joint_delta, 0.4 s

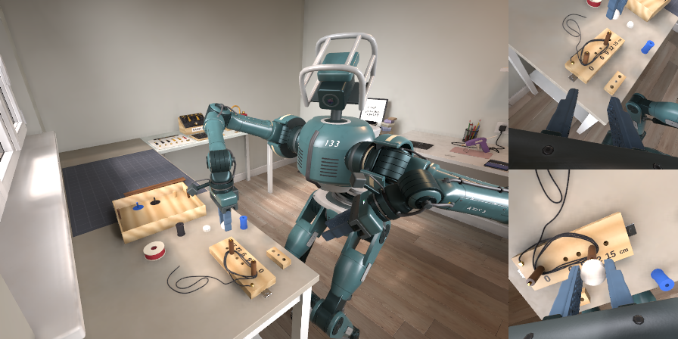R joints 113 17 -113 89 -67 76 -107, 474 -48 142, -1 0 -100, -16 -99 0, 28. L joints 120 97 -104 133 120 -60 -27, 351 242 227, 35 -66 -66, -88 -48 1, 38. Torso joints 288. Base. Camera 789 539 604, -55 -74 -39, -80 60 -3

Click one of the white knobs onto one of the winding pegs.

R500500507517496500479472 B500500500
